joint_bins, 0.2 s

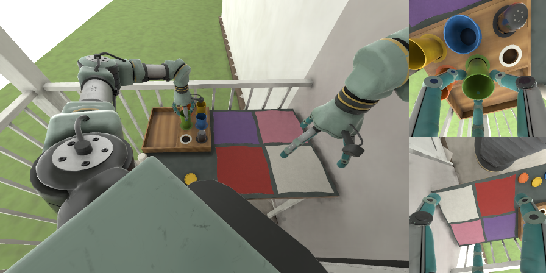R joints 97 16 -85 100 -121 118 136, 453 -12 341, 0 0 -100, 0 100 0, 142, tips 0 -82 147, 71 41 147, -71 41 147. L joints 73 70 -91 83 -119 87 -136, 448 510 126, -2 -1 -100, -58 -82 2, 49, tips 0 34 146, 28 -16 146, -28 -15 146. Torso joints 453. Base. Head 41 53. Camera 79 50 702, 45 40 -80, 66 -75 0

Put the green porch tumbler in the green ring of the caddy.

128 128 128 128 128 128 128 255 128 128 128 128 128 128 128 128 128 126 127 128 126 129 126 128 62 128 128 128 128 128 128 128 128 128 128 128 128 128 128 128
